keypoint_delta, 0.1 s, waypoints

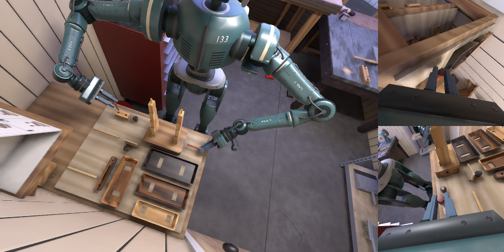R -258 688 423, 77 61 -19, -31 10 -95, 17. L 162 785 253, -77 51 -37, -19 -75 -64, 16. Base. Camera 828, 11 90 43, 99 -12 0

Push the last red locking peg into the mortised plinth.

R509505497501487462501497502 L500501500502510511496486490 B500500500
